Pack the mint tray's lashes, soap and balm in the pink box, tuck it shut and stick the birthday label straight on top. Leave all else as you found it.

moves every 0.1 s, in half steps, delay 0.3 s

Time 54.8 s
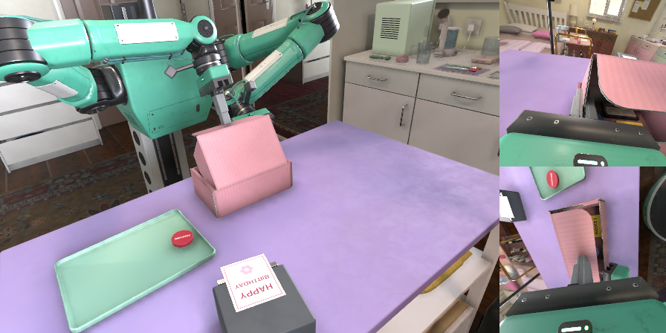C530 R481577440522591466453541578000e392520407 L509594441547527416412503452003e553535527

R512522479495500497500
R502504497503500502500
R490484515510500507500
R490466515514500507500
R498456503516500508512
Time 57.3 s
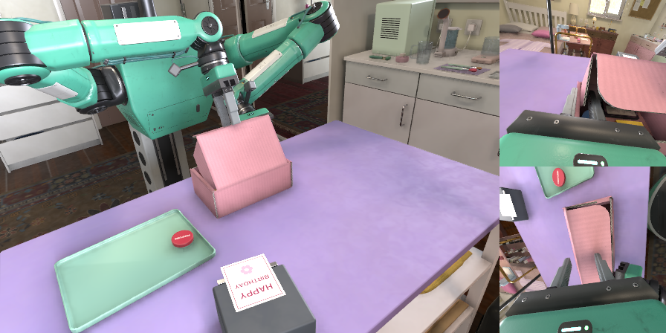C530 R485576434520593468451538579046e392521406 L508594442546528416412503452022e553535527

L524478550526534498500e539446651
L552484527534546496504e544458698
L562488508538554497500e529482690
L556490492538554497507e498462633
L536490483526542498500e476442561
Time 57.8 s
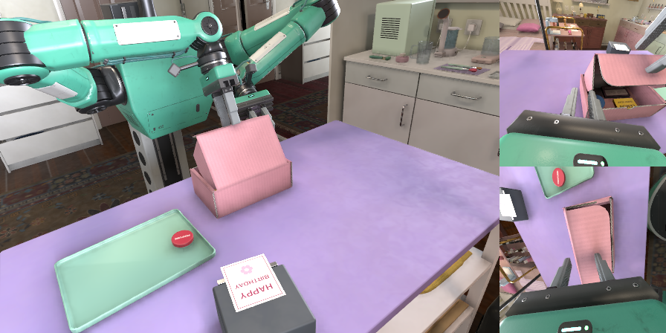C530 R485576434520593468451537579046e392521406 L508588457530539413405510471023e558526546

L514492483513524499500
L506502487510514499500
L508504488510514499500
L508502488508514498500
L507502490508512498500
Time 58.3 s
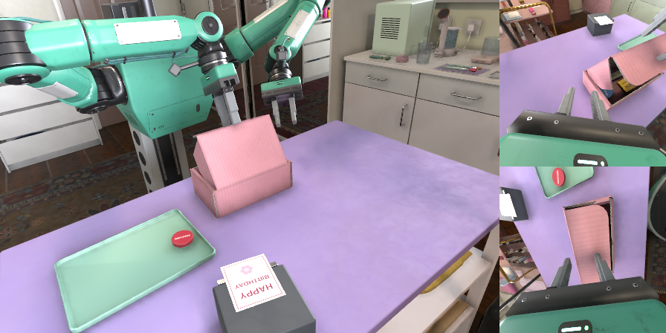C530 R485576434520593468452538579046e392521406 L519586455501559419402514510033e558517574

L509502489509510497500e445430468
L512502489509510497500e458450472
L511500488508512498507e481478482
L511502481510516499500e521528490
L511504476514520497500e555574496
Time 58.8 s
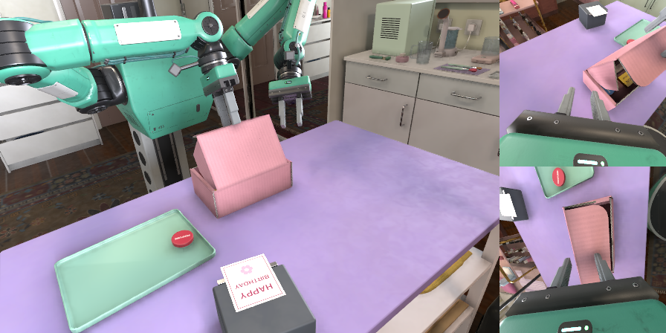C530 R485576434520593468451538579046e392521406 L522586451493566425404515522033e548503569

L514506478516524498500e564594495
L516504480516524498500e546580485
L515502474518526498509e529562464
L515504452527538496500e515554421
L512508428535550495511
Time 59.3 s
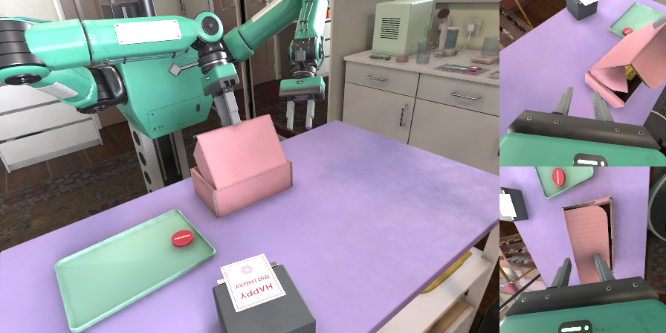C530 R485576434520593468451537579046e392521406 L527586445481574436409512540040e555512567

L492516408537554496500
L470522401535552495508e438540316
L455526402531546494500e412538318
L444532407525538495500e398546333
L436544426518526495500e406548370
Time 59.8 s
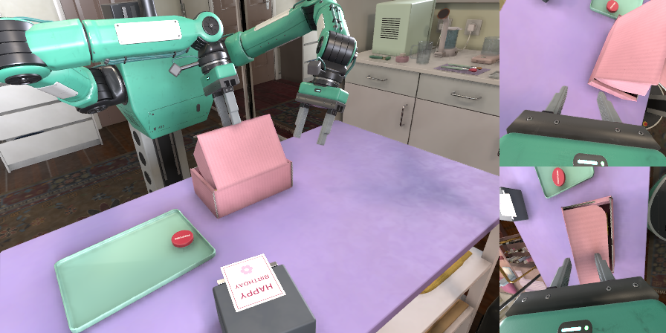C530 R485576434520593468451537579046e392521406 L529588428464589471433497575068e557527541

L433554446509514497500e426542409
L433558460e448536441
L435556471499500497503e462528460
L448542492
L464526510
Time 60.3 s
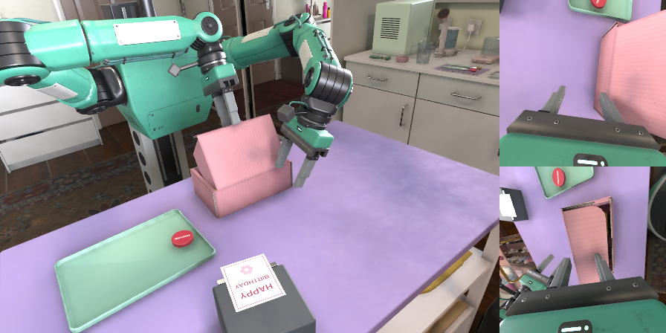C530 R485576434520593468452538579046e392521406 L512599407461592498455483588068e535539503

L484510513
hold
hold
hold
hold
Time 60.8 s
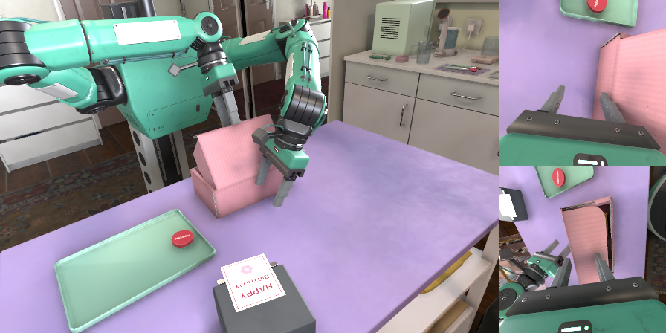C530 R485576434520593468452538579046e392521406 L502607405462593498455484588071e531542499

hold
R499510504500502500500
R500520507500504500500
R500528507
R501532503
R501532498e504506498
R502532497
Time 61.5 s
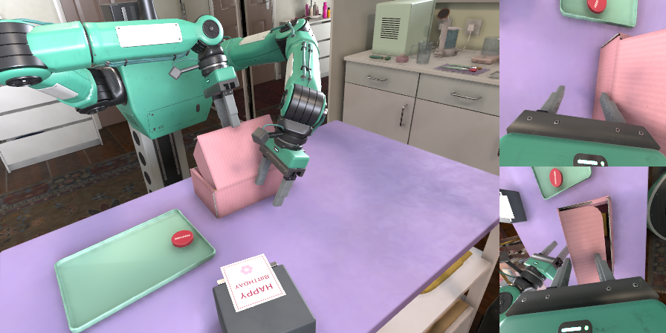C530 R485578434519593468453537580046e393521406 L502607405462593498455484588071e531542499

R501532498
R501532498
R500528500
R499526504
R497524508
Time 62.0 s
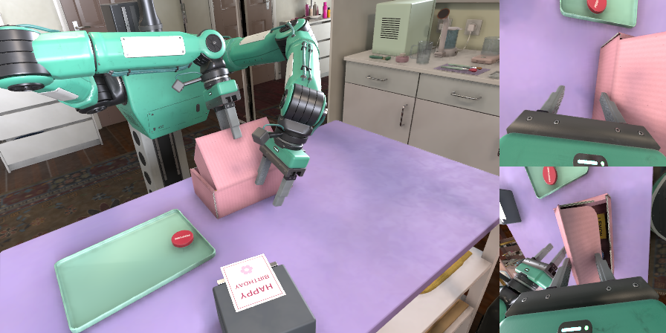C530 R485585434519593468453537580047e394524405 L502607405462593498455484588071e531542499

R496522509
R497518508
hold
R500506500
hold
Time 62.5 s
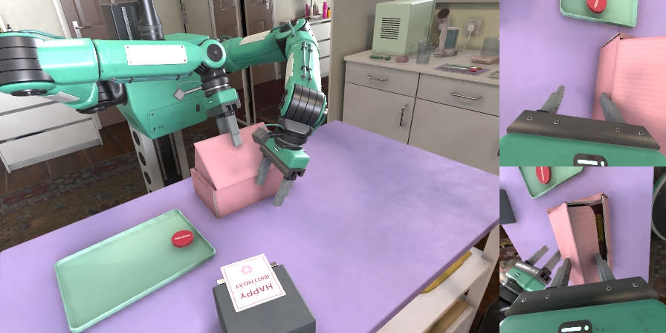C530 R484591435519593468453538580047e395526404 L502607405462593498455484588071e531542499

hold
R498512503
R494520508
R493524510
R494522508
R494522508
R493522510500500500529
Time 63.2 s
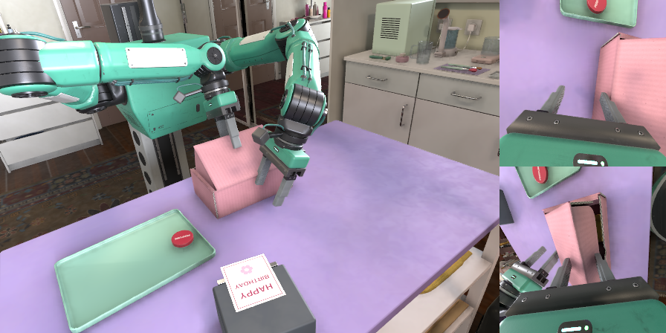C530 R484593436520593468453538580047e395527404 L502607405462593498455484588071e531542499

R491526518
R487528523
R489526519
R494526513
R498526506
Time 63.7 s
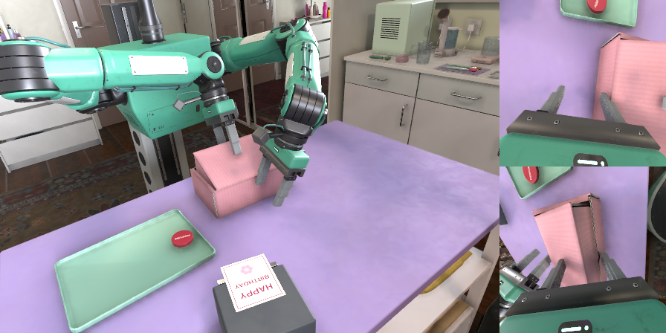C530 R482598439520593468453538580076e396529404 L502607405462593498455484588071e531542499

R499524504e506504502
R501520503
R501514503
hold
hold
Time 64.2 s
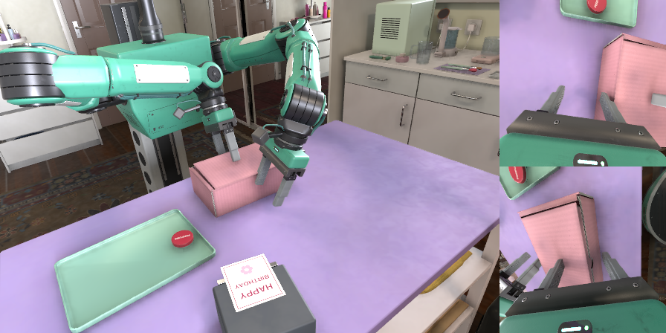C530 R480604441520592467453538580076e398532403 L502607405462593498455484588071e531542499

R501504503
hold
R501498503 L501498503
R499476502502500501500 L511478505498500499500
R495450497502500501490 L520454506495500497497
R475436481505500503500 L525436502490500493500e503458517
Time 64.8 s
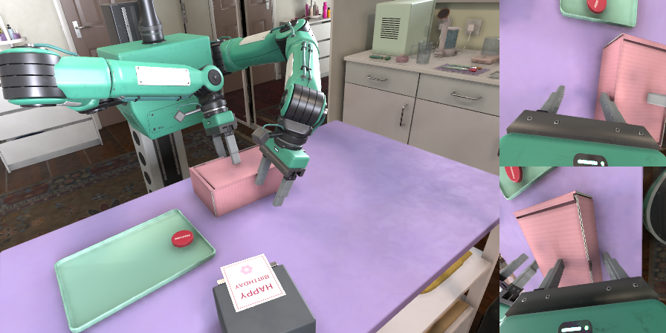C530 R480606441520592467453538580076e399532403 L502607405462593498455484588071e531542499

R452436461510500507486 L522434493483500489490e499452516
R435448442514500507500 L507446468475498481500e488456507
R427460432516500508485 L492464447466498475491e478462500
R422468429516500508500 L483476436463498473500e471466493
R421466431516500508486 L481482432460498473492e466468489
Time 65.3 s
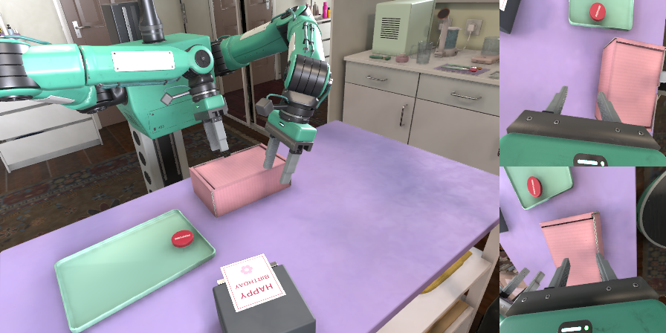C530 R475593437517594471452533581052e388528403 L507595405467594491454493589059e533534503

R423464432517500511500 L479486431458498472500
R425466433517500511487 L475488433458498469495
R426466431515500510500 L474492435458496469500
R428468435515500510491e445508511 L472494438458496472497
R439472447512500508500 L470498441458498472500e441486473
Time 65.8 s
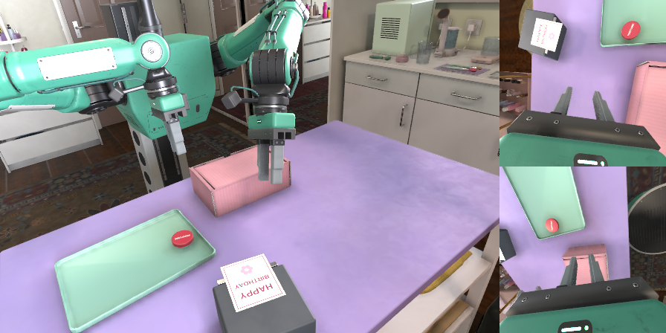C530 R453582415508599488450514585012e359532401 L503587385494589455457538581037e525524501

R456480461508500506500 L468504443460498471500e442502468
R477490480 L465512445460498471500e439516462
R493498496501502503500 L461514447458498472500e450536459
R501500503 L458520451458498472500e467564456
L462524453460498473500e486590457
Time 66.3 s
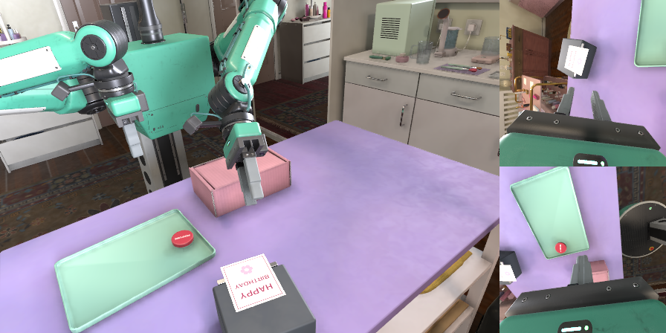C530 R437574400501600500449500586000e344536403 L495586368517565426471575559034e510519495

L476536464472498481500e502598465
L491544477484498492500e513592477
L498530492e509556489
hold
L501500503498500499500
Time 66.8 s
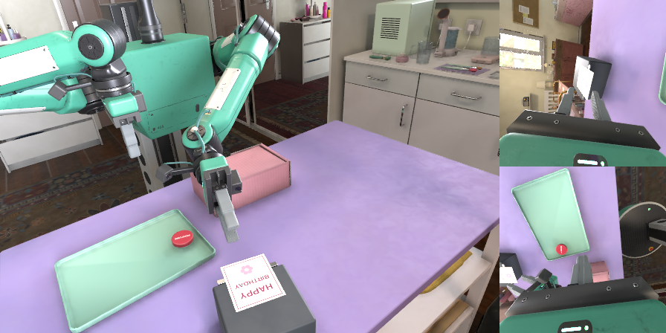C530 R437574399500600500450500586000e344536403 L486594355529534411489594533034e503537484

L501500503
hold
hold
hold
hold
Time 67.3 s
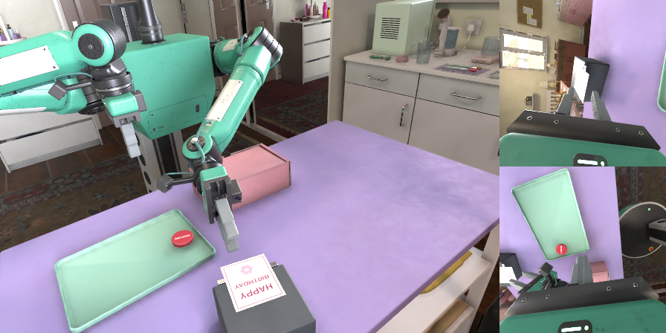C530 R437574399500600500450500586000e344536403 L486596354530532410490595531034e505544483

L502500504
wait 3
L510506485e497526493
L519512465e492552487
L520518456e482564483
L515516460500500500466e477560487
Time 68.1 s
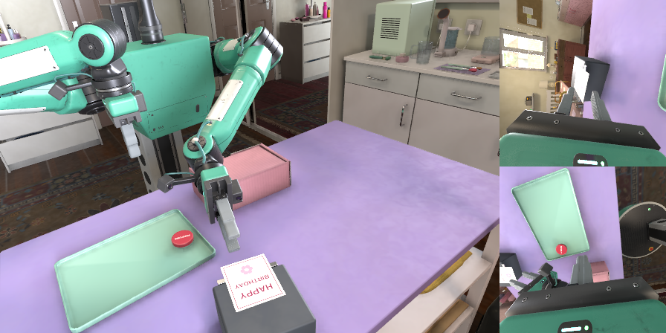C530 R437574399500600500450500586000e344536403 L486596354530532410490595531034e505544483

L510510478e483544489
L504504493e493526496
hold
hold
hold
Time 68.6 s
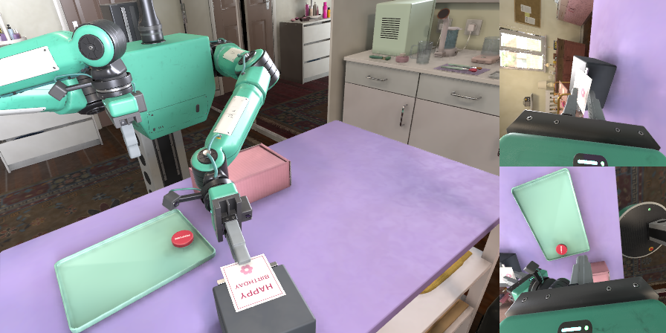C530 R437574399500600500450500586000e344536403 L491600344530533410490594531009e502558480

hold
hold
hold
L501498503
L500478507
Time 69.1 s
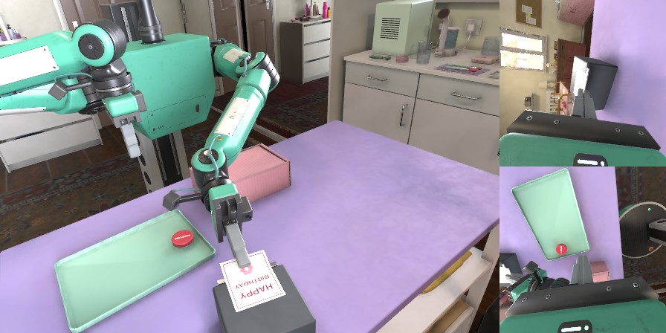C530 R437574399500600500450500586000e344536403 L491599344530532410490595531000e502559480

L498454513
L497442541498500499500
R499500504 L495446569498498499500
L496460596497496498500e564432541
L495472615496494499500
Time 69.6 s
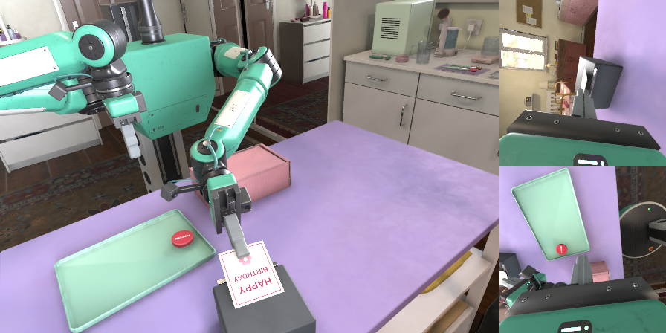C530 R437574399500600500450500586000e344536403 L490593346530532410490595531000e504555481

L495478622496492499500
R504500505 L494482624497492498500e552456544
R525500512 L493486625495492497500e545456544
R550498522 L494490628494492498500e540466541
R573498532 L495498626494490498500e533472537
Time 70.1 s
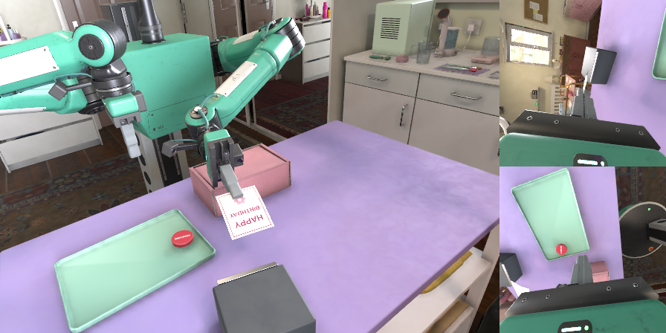C530 R437574399500600500450500586000e344536403 L488584374535529411490596527000e521540492

R584498537 L495502626494490498500e527476532
R588498537 L492502627495490497500e523482527
R588498537 L492506627495490497500e517486521
R587498539 L492514620492490497500e511494512
R585500538 L493524608492490497500e502504501
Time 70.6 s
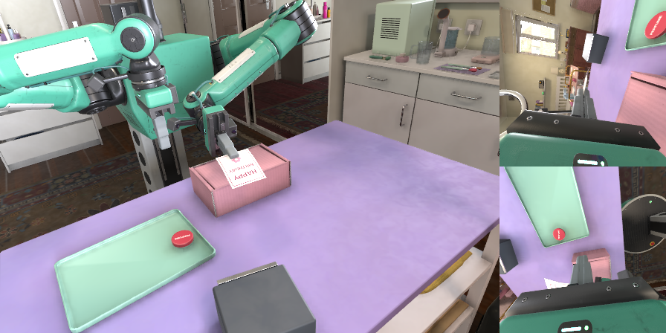C530 R454574406500600500450500586000e358531401 L486582407542523412490597521000e532531503

R582512536 L493542582497492498500e493518488
R578522535 L493550553497494498500
R568534531 L496536528
R560542528
R550544526
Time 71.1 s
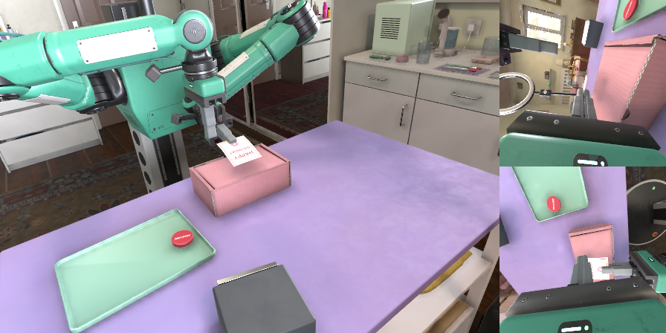C530 R477575417500600500450500586000e382527402 L484588434549518414491598516000e534531505

R540538522 L499502502
R523524513
R508508506
hold
hold
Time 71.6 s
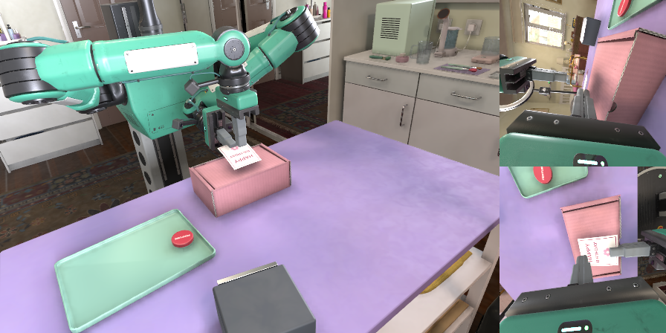C530 R491585423500600500449500586000e398530404 L483591436550517415492599515000e533535502

hold
hold
L499502502
L499504502
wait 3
R498522503 L500510500
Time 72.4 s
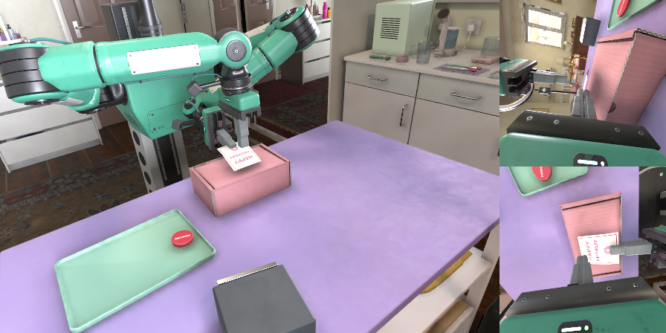C530 R491585424500600500450500586000e399531404 L483591436550517415492599515000e533535502

R497542505 L501520498
R495554504e503516495 L501524498
R498552503 L500522500
R498544503 L499516502
R499536504 L501510503
R499528504
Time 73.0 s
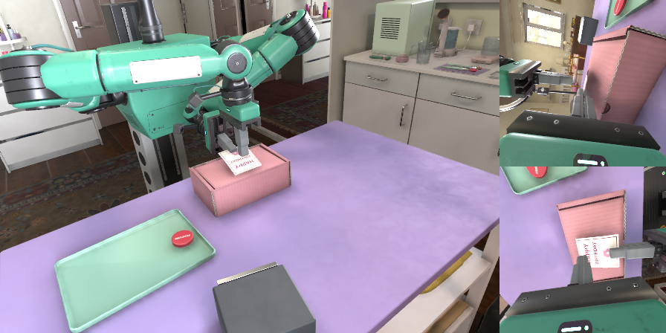C530 R491593424500600500450500586000e399533403 L483595435550517415492599515000e532537501

R499522504
R499512502
R499506502 L499500502500500500512
L498496503
L497494505
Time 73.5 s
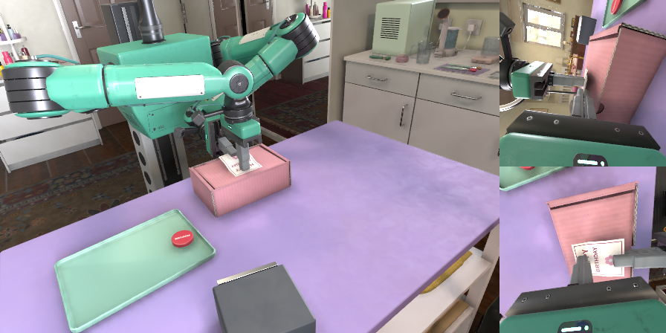C530 R491601424500600500450500586000e399537402 L484597435550517415492599515000e532539500

L495494511
L489496519
L484496528e494490498
R500504500 L481494535500500500508e492490497
R499498502 L477490545e492492497
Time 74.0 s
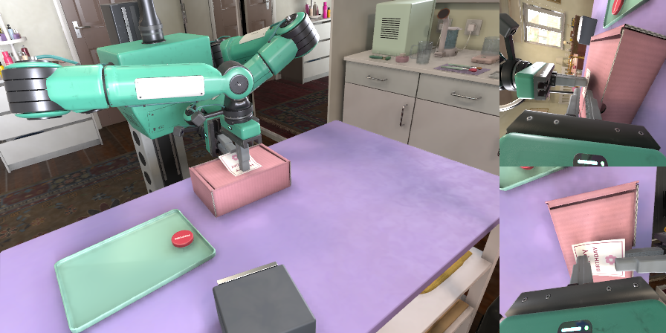C530 R491602425501600500449500586000e399538402 L483596436550517415492599515012e532538501

R497490505 L477486552500498500537e493494496
R492484516 L489482545e498488503
R485486526 L501480534500500500539
R483498532 L510480528
R484508530 L512482525500500500539
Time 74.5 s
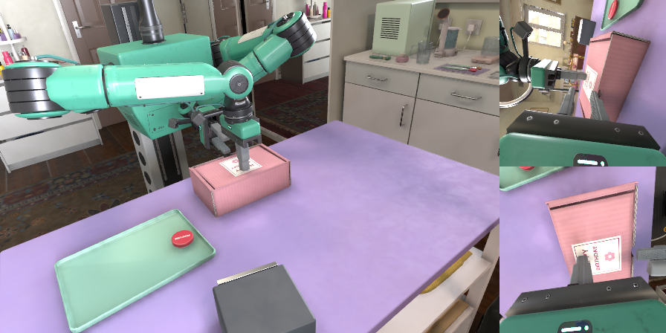C530 R490602425500600500450500586000e399537402 L478594445550517415492598515031e530538499

R491518521 L511484524
R496520509 L509484523
R498514503 L507490514
hold
L499502502
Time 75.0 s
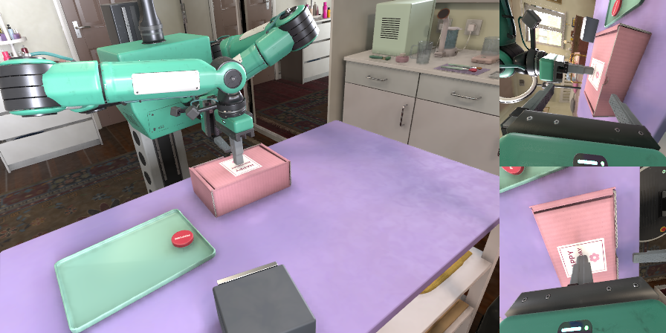C530 R487601431501600500450500586000e397536402 L480588454550518415491598515110e533534503

R499504502
R498498503
R497490505
R492486516
R487488527
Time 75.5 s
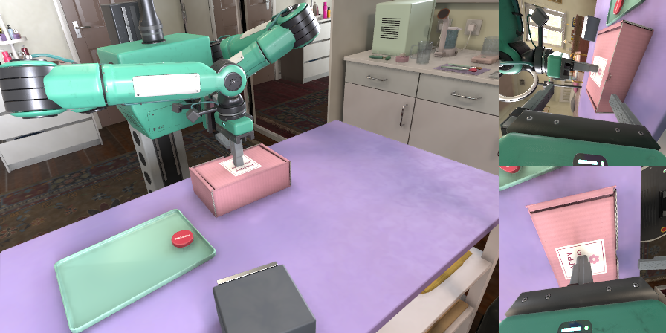C530 R487602431501600500449501586000e398537401 L480586455550518415491598515110e534533504

R484498530e498486503
R484508528
R489516519
R496520509
R499514504
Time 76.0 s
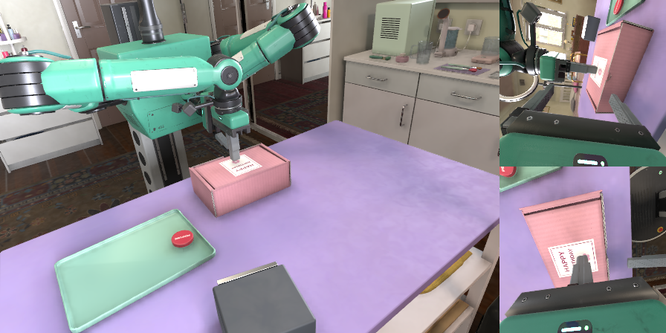C530 R484600435501600500449500586000e397535402 L480586455550518415491598515110e534533504

hold
R499506502
hold
hold
R499476502500500500514
R494446498500500500540
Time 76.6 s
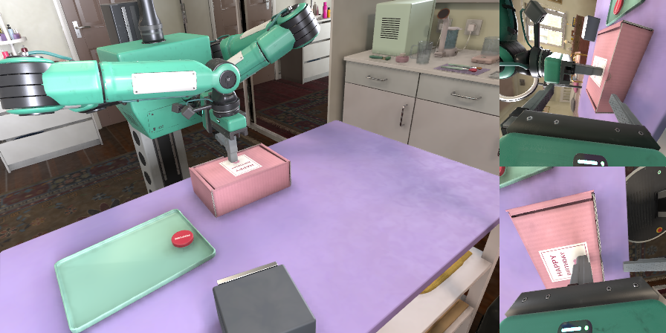C530 R483602438501600500450500586000e397535402 L480586455550517415492598515110e534533504

R481424489498500499538
R466424479500500500540
R453426469500498500538e443468503
R446434462499500502540
R448442466499500502526
